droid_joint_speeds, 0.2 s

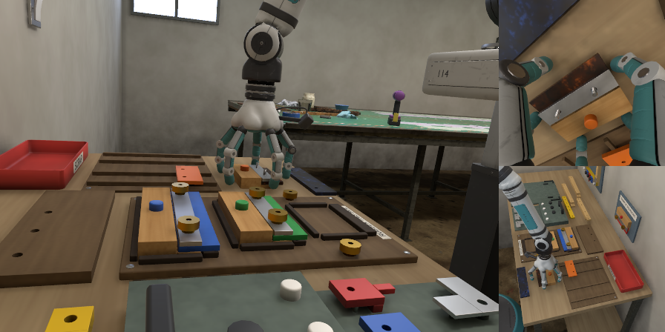R joints 22 41 117 0 22 -23, 477 -169 8, 0 0 -100, 100 2 0, 125, tips 0 -71 146, 67 -22 147, 41 57 147, -42 57 146, -67 -22 147. Torso joints 782. Base. Camera 672 543 195, -24 -94 -23, -97 23 8

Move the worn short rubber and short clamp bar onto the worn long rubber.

[0.00, 0.01, 0.00, 0.00, -0.01, 0.00, 0.22, 0.000, 0.010, 0.000, -0.007, 0.006, 0.000, -0.001, -0.007, 0.000, 0.011, -0.011, -0.002, 0.007, 0.006, 0.000, 0.000, 0.000, 0.000, 0.00]
